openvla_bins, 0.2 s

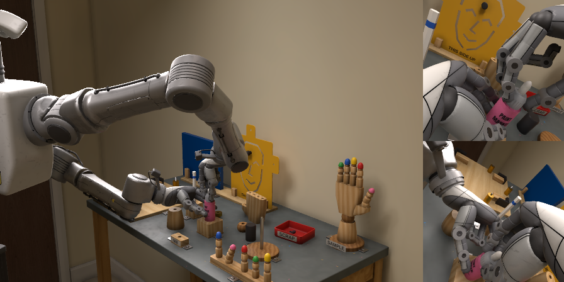R -9 165 1631, 0 97 25, -36 -24 90, 17, tips 16 32 134, 26 63 135, 6 67 135, -11 47 60. L -10 215 1651, 75 53 -39, -56 22 -80, 24, tips 15 -29 134, 27 -70 136, 7 -70 136, -11 -47 60. Base. Camera 1521, -2 -97 -25

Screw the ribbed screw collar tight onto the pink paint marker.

128 128 127 127 172 140 0 128 128 128 128 128 128 128 128 128 128 128 128 128 128 128 128 128 128 22 128 128 128 128 128 128 128 128 128 128 128 128 128 128 128
